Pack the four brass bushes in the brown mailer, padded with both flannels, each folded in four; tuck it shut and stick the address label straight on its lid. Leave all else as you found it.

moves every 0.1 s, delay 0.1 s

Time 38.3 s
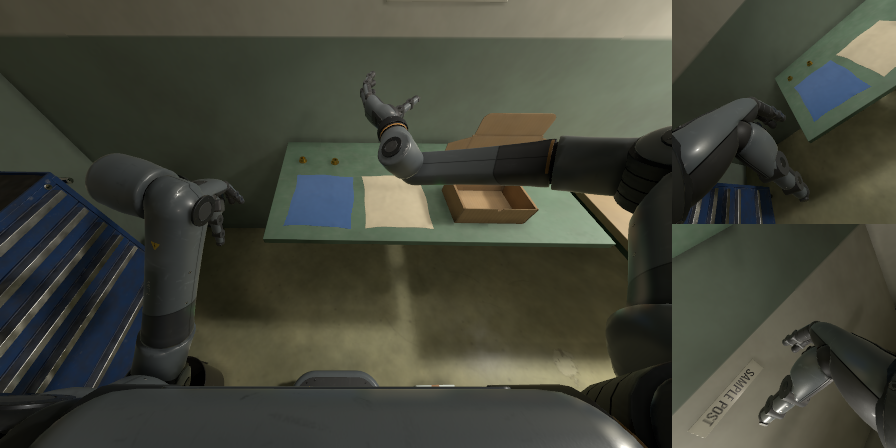C552 R535566403555483582416493554096t517487622i529606623m506607625r482607621e598546301 L439602330500600500501500400096t517513622i529394623m506393625r482393621e425621250 E500552

R453548493480507543500e465559510
R460550489478510543500e465558502
R466553485476512541500e465556496
R471554482475513539500e467551490
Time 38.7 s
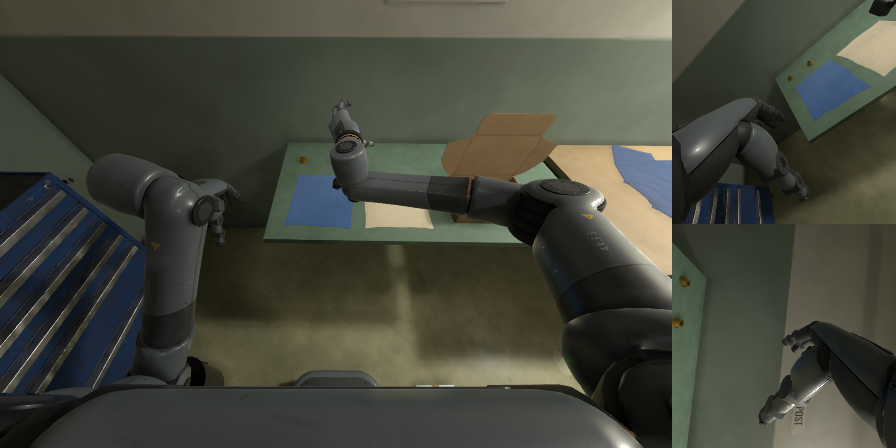C552 R515590400554544571439462570096t517487622i529606623m506607625r482607621e583571306 L439602330500600500501500400096t517513622i529394623m506393625r482393621e425621250 E500552

R474553479474514535500e469546486
R478549477474514531500e471540484
R481544476476513527500e474534482
R483538477479512523500e478527483
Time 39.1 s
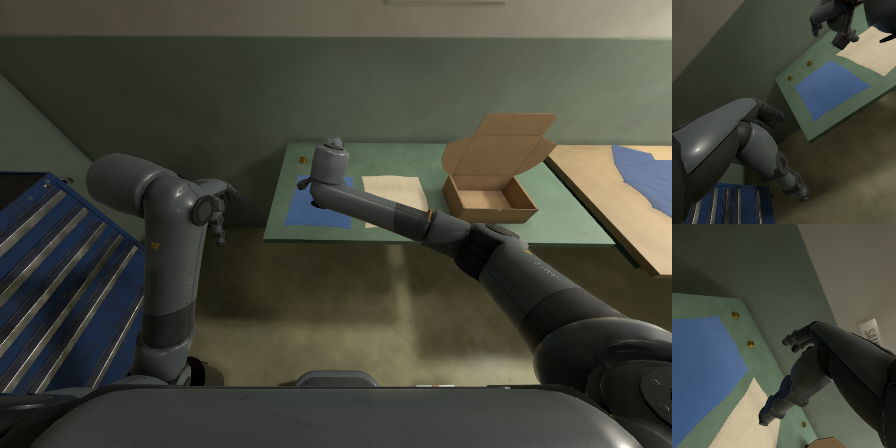C552 R502615390529589534476472593096t517487622i529606623m506607625r482607621e569591300 L439602330500600500501500400096t517513622i529394623m506393625r482393621e425621251 E500552

R486531479482510518500e481521485
R490523483486508513500e486515488
R494515489490505509500e491509492
R496508494495502505500
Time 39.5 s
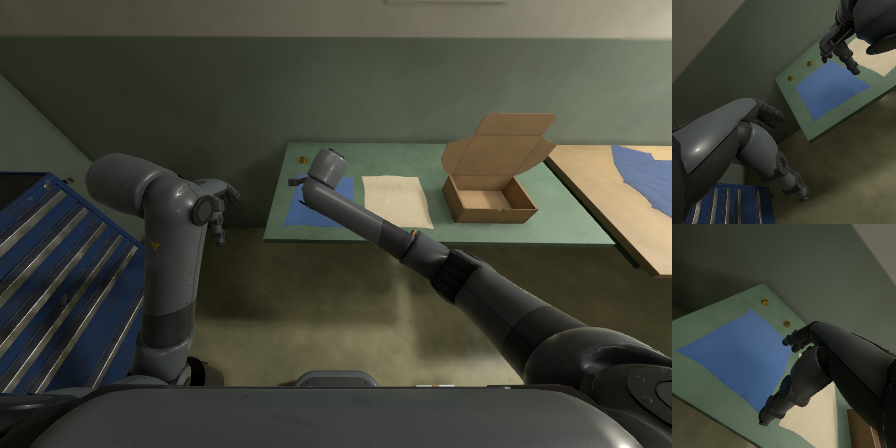C552 R495630379504600505497496600096t517487622i529606623m506607625r482607621e560601293 L439602330500600500501500400096t517513622i529394623m506393625r482393621e425621251 E500552

R499502498499501501500
hold
hold
hold
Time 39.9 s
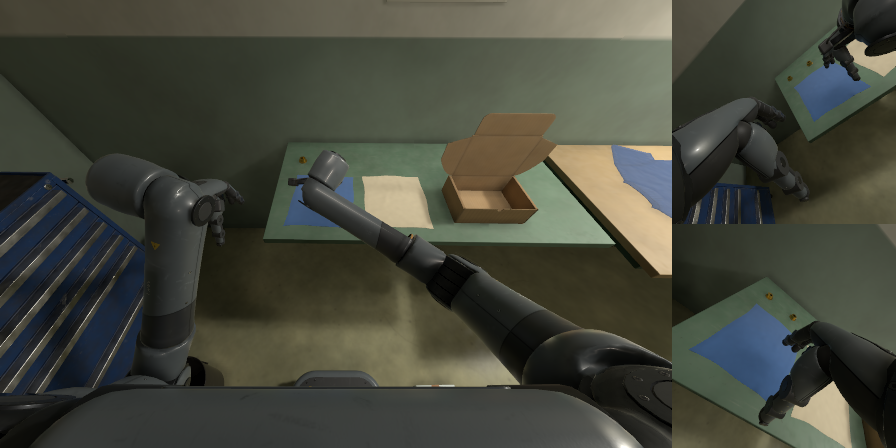C552 R494632378500600500500500600096t517487622i529606623m506607625r482607621e559602292 L439602330500600500501500400096t517513622i529394623m506393625r482393621e425621251 E500552

B505500499
B516500498
B530500496
B542500495
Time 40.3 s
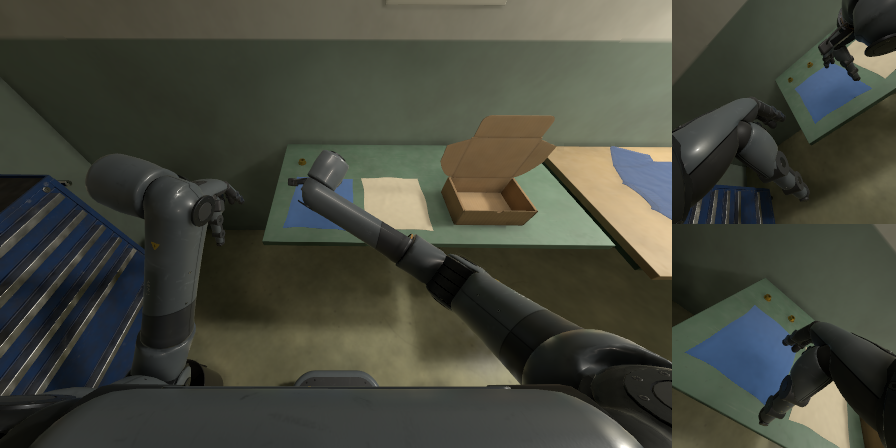C552 R494631378500600501499499600096t517487622i529606623m506607625r482607621e559603293 L439602330500600500501500400096t517513622i529394623m506393625r482393621e425622251 E500552

B551500493
B558500492
R500500501 B561499492
B561499492
